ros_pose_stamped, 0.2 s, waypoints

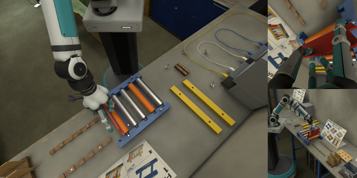R 620 89 193, 24 23 -95, -68 73 1, 4, tips 0 -9 148, 96 -31 143, 7 9 147, -6 8 148, -89 -29 145. Camera 759 256 721, -43 -10 -90, -9 99 -7
pose: {position: {x: 0.6199, y: 0.0889, z: 0.1926}, orientation: {x: -0.360, y: 0.918, z: 0.063, w: 0.153}}
gripper: {position: 0.0039}
thumb: {thumb_x: 0.0000, thumb_y: -0.0093, thumb_z: 0.1475}
index: {index_x: 0.0957, index_y: -0.0313, index_z: 0.1428}
middle: {middle_x: 0.0068, middle_y: 0.0085, middle_z: 0.1471}
ring: {ring_x: -0.0059, ring_y: 0.0077, ring_z: 0.1481}
little: {little_x: -0.0891, little_y: -0.0291, little_z: 0.1448}

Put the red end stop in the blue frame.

pose: {position: {x: 0.6436, y: 0.0627, z: 0.1783}, orientation: {x: -0.359, y: 0.918, z: 0.060, w: 0.155}}
gripper: {position: 0.0000}
thumb: {thumb_x: 0.0000, thumb_y: 0.0005, thumb_z: 0.1415}
index: {index_x: 0.0990, index_y: -0.0325, index_z: 0.1404}
middle: {middle_x: 0.0013, middle_y: 0.0020, middle_z: 0.1424}
ring: {ring_x: 0.0010, ring_y: -0.0019, ring_z: 0.1419}
little: {little_x: -0.0892, little_y: -0.0293, little_z: 0.1445}
